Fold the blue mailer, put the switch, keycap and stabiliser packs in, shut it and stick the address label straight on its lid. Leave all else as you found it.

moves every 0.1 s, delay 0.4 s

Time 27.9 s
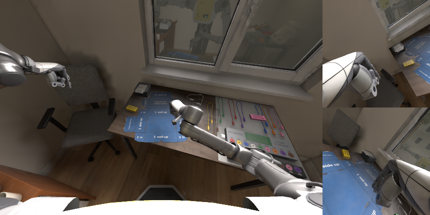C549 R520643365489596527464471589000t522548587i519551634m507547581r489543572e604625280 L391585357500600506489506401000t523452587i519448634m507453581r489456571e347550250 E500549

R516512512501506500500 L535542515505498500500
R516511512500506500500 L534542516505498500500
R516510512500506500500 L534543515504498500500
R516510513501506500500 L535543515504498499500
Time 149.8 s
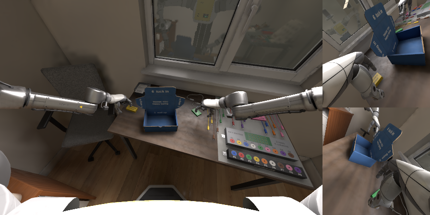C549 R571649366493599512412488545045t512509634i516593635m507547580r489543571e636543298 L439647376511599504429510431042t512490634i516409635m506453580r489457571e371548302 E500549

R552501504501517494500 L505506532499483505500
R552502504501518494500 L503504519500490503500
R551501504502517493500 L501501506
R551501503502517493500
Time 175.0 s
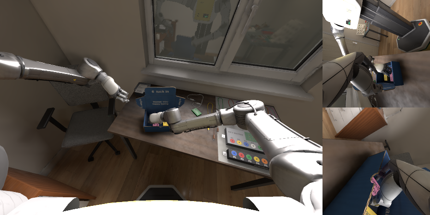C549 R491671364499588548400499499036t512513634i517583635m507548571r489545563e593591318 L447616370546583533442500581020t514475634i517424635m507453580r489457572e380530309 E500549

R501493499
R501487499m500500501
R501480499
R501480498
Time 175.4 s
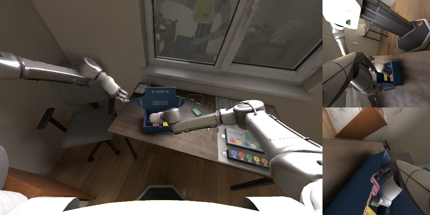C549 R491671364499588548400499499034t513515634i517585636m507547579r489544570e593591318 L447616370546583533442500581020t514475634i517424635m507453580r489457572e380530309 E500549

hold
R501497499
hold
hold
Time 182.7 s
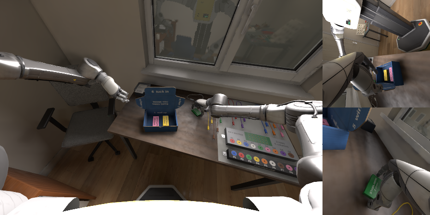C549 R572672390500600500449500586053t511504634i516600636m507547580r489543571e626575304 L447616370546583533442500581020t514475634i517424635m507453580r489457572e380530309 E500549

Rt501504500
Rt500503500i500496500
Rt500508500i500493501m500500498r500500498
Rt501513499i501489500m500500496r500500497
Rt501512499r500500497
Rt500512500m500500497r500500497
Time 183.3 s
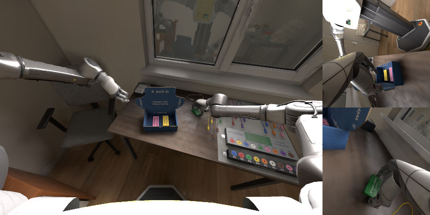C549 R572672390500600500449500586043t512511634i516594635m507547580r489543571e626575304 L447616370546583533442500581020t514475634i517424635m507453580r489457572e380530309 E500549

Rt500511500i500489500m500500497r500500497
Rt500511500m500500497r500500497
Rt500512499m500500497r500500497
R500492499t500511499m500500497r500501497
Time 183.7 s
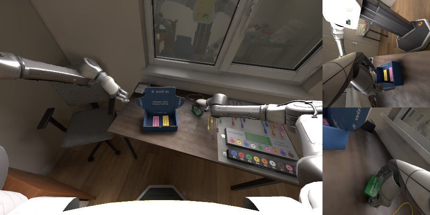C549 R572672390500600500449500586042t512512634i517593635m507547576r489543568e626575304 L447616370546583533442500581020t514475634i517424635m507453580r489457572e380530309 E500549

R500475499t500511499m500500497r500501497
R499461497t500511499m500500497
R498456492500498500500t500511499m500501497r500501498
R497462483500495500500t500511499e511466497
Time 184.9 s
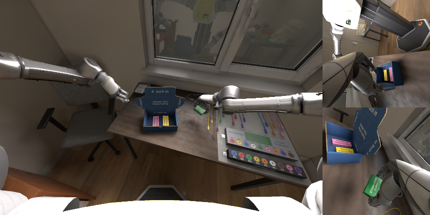C549 R569647372500600501431499573042t512512634i516593636m507548568r489547560e636554297 L447616370546583533442500581020t514475634i517424635m507453580r489457572e380530309 E500549

R446499499499481501500t500511499e455482544
R445498500500482500500t500511499e446476546
R445498500500482500500t500511499e443476542
R446499501500482500500t500511499e449492534
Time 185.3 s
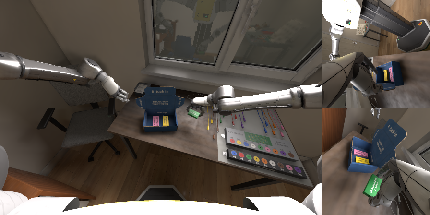C549 R553644364500600501414500552042t512512634i516593636m507548568r489547560e633547301 L447616370546583533442500581020t514475634i517424635m507453580r489457572e380530309 E500549

R446499500500482500500t500511499
R447500498500482500500t500511499
R452504498500483500500t500511499
R464512499500487500500t500511499
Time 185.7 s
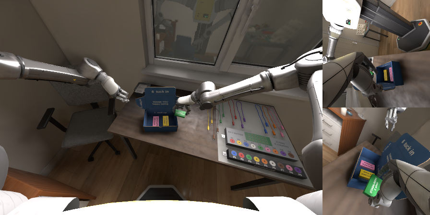C549 R531644365500600500404500527042t512512634i516593636m507548568r489547560e614539318 L447616370546583533442500581020t514475634i517424635m507453580r489457572e380530309 E500549

R480524499t499511499e480529507
R493533498500498501500t499511499e487530503
R500535498t499511499e492530500
R502531499t499511499e492528500
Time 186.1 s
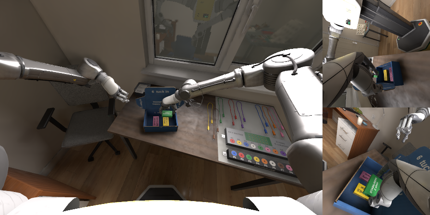C549 R512645365500600500400500505042t512512634i516593636m507548568r489547560e599546327 L447616370546583533442500581020t514475634i517424635m507453580r489457572e380530309 E500549

R502524499t499511499e494522499
R501517498t499511499
Rt499511499
R501501499t499511499
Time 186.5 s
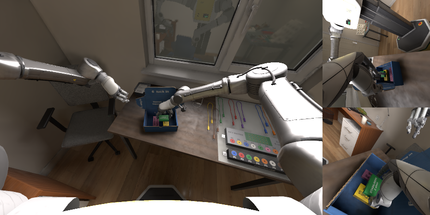C549 R506659365500600499400500498042t512512634i516593636m507548568r489547560e592557329 L447616370546583533442500581020t514475634i517424635m507453580r489457572e380530309 E500549

Rt499511499
Rt499511499
Rt499511499
Rt499511499
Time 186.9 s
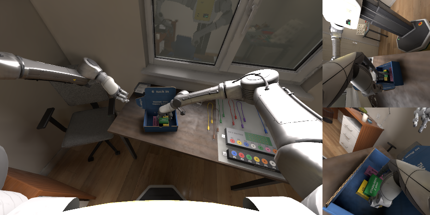C549 R506666365500600499400500499042t512512634i516593636m507548568r489547560e591563328 L447616370546583533442500581020t514475634i517424635m507453580r489457572e380530309 E500549

Rt499511499
Rt499511499
Rt499511499
Rt499511499
Rt499511499
R501499498t499509500i501490500
Rt499504500i500496500
Rt500500499i500501500
Rt500500499
Rt500499500i500501500
hold
Rt500498501i500502500
Rt499494500i500505500m500499502r500499502
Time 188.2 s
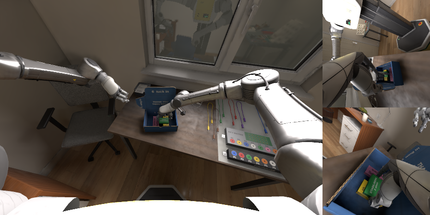C549 R507666365500600500400500499044t512511634i516594636m507548568r489547560e591563328 L447616370546583533442500581020t514475634i517424635m507453580r489457572e380530309 E500549

Rm500499506r500497506
Ri500502500m500498508r500497507
Rm500499508r500498507
Rt500499500m500500506r500499505
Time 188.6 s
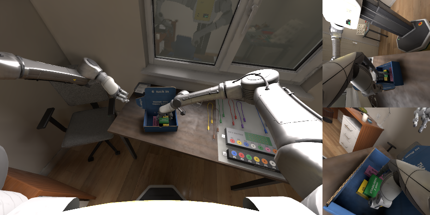C549 R507666365500600500400500499046t512509634i516595636m507548568r489547560e591563328 L447616370546583533442500581020t514475634i517424635m507453580r489457572e380530309 E500549

hold
R501496499r500500502
R501491499
R501484499
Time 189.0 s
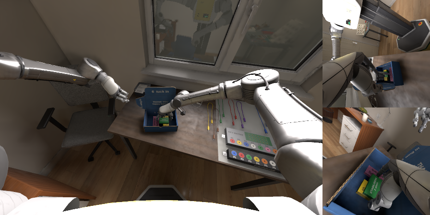C549 R507666365500600500400500499052t511504634i516599636m507546576r489544568e591563328 L447616370546583533442500581020t514475634i517424635m507453580r489457572e380530309 E500549

R500478498
R500482498
hold
R501498499
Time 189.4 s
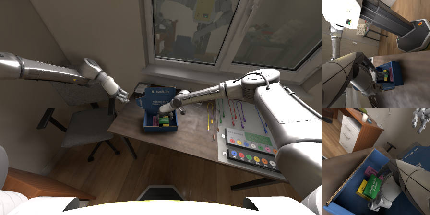C549 R507664365500600500400500499053t511503634i516599636m507547580r489543571e591562328 L447616370546583533442500581020t514475634i517424635m507453580r489457572e380530309 E500549

hold
R501498499t500502500
R501485499t501505500i500496500 L504501503
R501468499501499500500t501508500i500493500e503479501 L508503509
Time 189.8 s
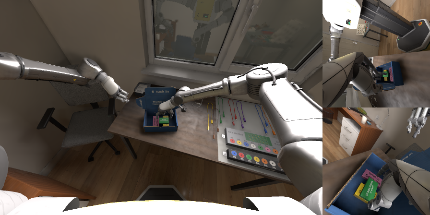C549 R507658365500600500400500499053t511503634i516599636m507547580r489543571e593558329 L447616370546583533442500581020t514475634i517424635m507453580r489457572e380530309 E500549

R507463500503496501500t502510500i500490500 L510504510499499500500
R515469500505492503500t502511500i500489500 L510503509
R523476501507487504500t502511501i500489500 L509503507500500500500
R528480503508484505500t502509501i500489500 L509503506
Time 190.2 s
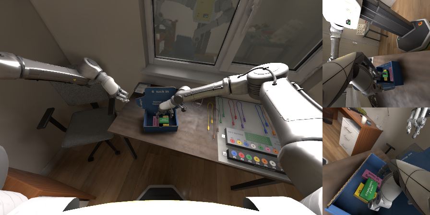C549 R507656365500600500400500499051t511505634i516598636m507547580r489543571e593556328 L448616371546583533442500581020t514475634i517424635m507453580r489457572e381530309 E500549

R529481503508484505500t501507500i500495500 L509503507
R529482503509484506500t500500499i500495500e526509484 L509503507
R529482503509483506500t500501500 L508503507
R529482504509483505500t500501500i500496500 L508504506
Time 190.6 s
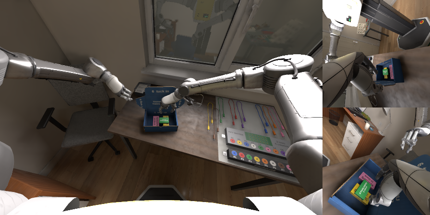C549 R512642366496600507401497488031t513518634i516585636m507547580r489543571e602550325 L451618375546583532441501581020t514475634i517424635m507453580r489457572e385533313 E500549

R529482504509483505500t500499500i500499500 L507504506
R529482504509484505500t500502500 L507504505
R529482504509484505500e512504490 L506504504
R529482504509483505500e509502492 L506504502
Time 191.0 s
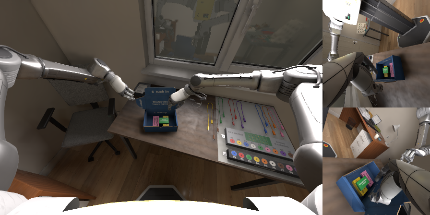C549 R523635368485597518407492463023t514523634i516577636m507547580r489543571e614554318 L455620378546583532442501581020t514475634i517424635m507453580r489457572e388536316 E500549

R528482505509483505500e507500494 L506505501
R528483505509484505500 L505506500
R525485506508485505500 L504506499e507504504
R520487508507486504500 L504505499
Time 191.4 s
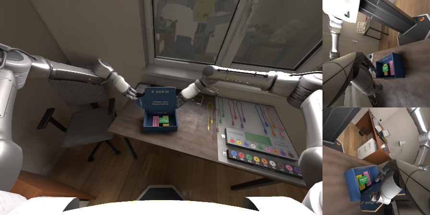C549 R534629370474593525418492444021t514524634i516576636m507547580r489543571e622555312 L457622381546583532441501581020t514475634i517424635m507453580r489457572e391538319 E500549

R508495512506490502500 L504505499
R495502516504494501500 L504506498
R485509517 L503506499
R480512517 L503506499
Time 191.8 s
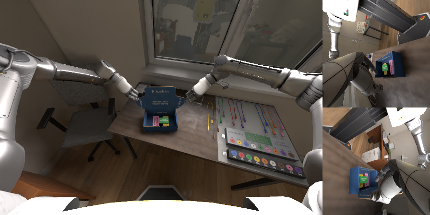C549 R545620373460587530434495425020t514525634i516577636m507547580r489543571e626555309 L459624382546583532441501581020t514475634i517424635m507453580r489457572e393539320 E500549

R481515511500500500500 L504505499
R484517503e483510510 L505505498
R487519498 L505505498
R487518497 L505505498
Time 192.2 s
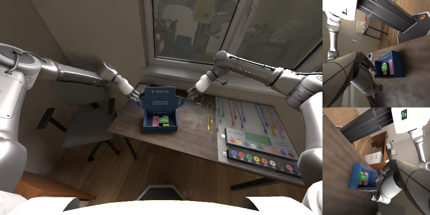C549 R547619379453583530445499417020t514525634i516577636m507547580r489543571e620558313 L461627382546583532441501581020t514475634i517424635m507453580r489457572e394541321 E500549

R491512498 L503503498
R496504499
L500499499
hold
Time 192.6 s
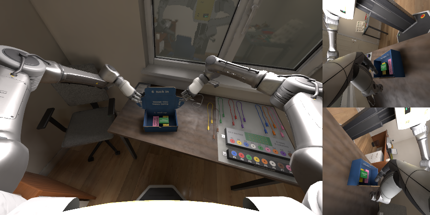C549 R539628383453583530445498417020t514526634i516577636m507547580r489543571e614563317 L463630382546583532441501581020t514475634i517424635m507453580r489457572e396543321 E500549

hold
hold
R500499498500504500500t501502500i500496500 L500499497500497500500t500497500i499503500
R499499496500507500500t501505500i500494500 L500499496500494500500t501495500i500505500
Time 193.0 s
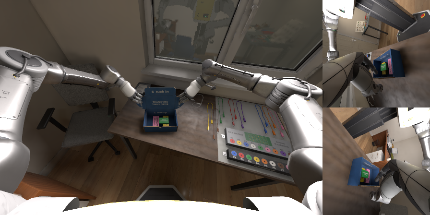C549 R536631382453583530445499417020t514526634i516577636m507547580r489543571e612565317 L464631382546583532441501581020t514475634i517424635m507453580r489457572e396544322 E500549

R499499494501509500500i500494500 L501499495500492500500i500505500
R499499494501508500500t501504500i500494500 L501499494500492500500t501496500i500506500
R500499495500508500500t501504500i500494500 L501499495500492500500t501497500i500505500
R499499495500508500500i500494500 L501499496500492500500t500497500i500506500
R499499496500508500500t501504500i501493500e506496496 L501499496500492500500t500497500i500506500
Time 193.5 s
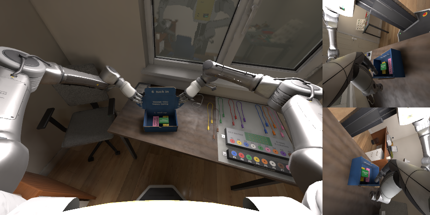C549 R536631382454583531442498419018t515526634i517575636m507547580r489543571e614565316 L464631381545583533439501579018t515473634i516425636m507453580r489457572e394543321 E500549

R499499495500508500500t501504500i501493500e506495496 L501498495501492500500t501497500i501506500
R499499495500508500500t500499500i501493500e505496497 L501498495501492500500t501496500i501506500
R499499495500508500500i501493499 L501499495500492500500t501496500i501506500
R499499496500508500500t501507498i501493497 L502499496500492500500t500501500i500504500
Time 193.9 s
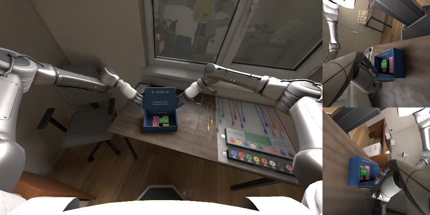C549 R536631381458583537432499426009t515532634i517567636m507547580r489543571e619564313 L464631380540583538430501572010t515469634i517432636m507453580r489457572e391542319 E500549

R499499496500508500500t502521494i502485493m500500497r500500497 L502499496500492500500t501490497i502511495m500500499r500500498
R497499493501511500500t504531488i505477488 L503500493501489500500t502479492i504521490m500500496r500500497
R496499491501515499500t503529488i505475487m500500496r500500497 L504500491501485500500t503470488i505526486r500500497
R496499490501517499500t502526489i505475487m500500497r500500497 L505499490501483500500t503472488i505522488m500500496r500500497
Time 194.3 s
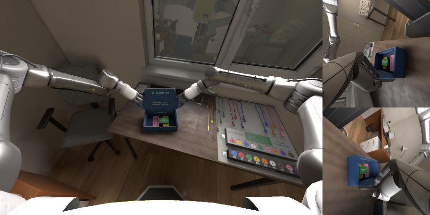C549 R536631380464583542423499436004t516532634i518559636m507547580r489543571e622561311 L465631379535583543421501562003t516465634i517439636m507453580r489457572e387540316 E500549

R496499491502517499500t502525490m500500497r500500497e501475501 L505499491501483500500t502474489i504523488m500500497r500500497
R495499492502516500500t502525489i505475487m500500497r500500497 L505500491501484500500t502475489i505523488m500500497r500500497
R495499492501515500500t502525489m500500497r500501497 L504500492501485500500t502475489m500500497r500500497
R493501490500514501500t502525489m500500497r500501497 L505500492501486500500t502475489m500500497r500499497
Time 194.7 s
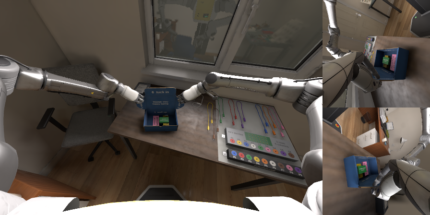C549 R535631378472583548414500449000t517539633i518556635m507547576r489543568e625557309 L466631377527583549412500548000t517462633i518445634m507453577r489457569e383540313 E500549

R492501490501515501500t502525489m500500497r500501497 L507499493501484500500t502475489m500500497r500499497
R494501492502517501500t502525489m500500497 L508499493501483500500t502475490m500500497r500499497
R494500494502518501500t502525489m500501498r500501498 L508500493502483500500t502475490m500499497
R493500494502518501500t502525489m500501498 L508500493502483499500t502475490r500499498
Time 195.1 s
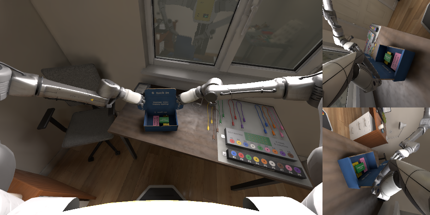C549 R534632375484583554405501470000t517540633i518556634m507547573r489544564e626549309 L467632374515583554404500527000t517460633i518445634m507453573r489456565e379542310 E500549

R492500495502518501500t502525489m500501499r500502499 L508501494501483499500t502475489m500499498
R492500496502518501500t502525489 L508501494501483498500t502476489r499498499
R492501496501518501500t502525489 L509500495501483498500t502476489
R492501496501518502500t502525489 L509500496501483498500t502476490
